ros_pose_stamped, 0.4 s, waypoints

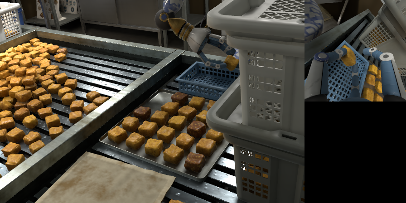R 390 6 119, -13 88 -46, 97 22 14, 48, tips 0 -32 147, 26 15 147, -28 17 147. Base. Camera 1372 419 590, -68 -52 -51, -56 82 -10
pose: {position: {x: 0.3902, y: 0.0056, z: 0.1194}, orientation: {x: -0.506, y: -0.690, z: -0.369, w: 0.365}}
gripper: {position: 0.0476}
thumb: {thumb_x: 0.0000, thumb_y: -0.0321, thumb_z: 0.1469}
index: {index_x: 0.0261, index_y: 0.0154, index_z: 0.1467}
middle: {middle_x: -0.0285, middle_y: 0.0166, middle_z: 0.1465}
base: {forward: 0.0000, left: 0.0000, turn_left: 0.000}

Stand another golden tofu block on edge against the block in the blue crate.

pose: {position: {x: 0.3845, y: 0.0092, z: 0.1188}, orientation: {x: -0.494, y: -0.693, z: -0.364, w: 0.378}}
gripper: {position: 0.0462}
thumb: {thumb_x: 0.0000, thumb_y: -0.0311, thumb_z: 0.1467}
index: {index_x: 0.0259, index_y: 0.0154, index_z: 0.1467}
middle: {middle_x: -0.0270, middle_y: 0.0160, middle_z: 0.1466}
base: {forward: -0.0001, left: 0.0000, turn_left: 0.000}
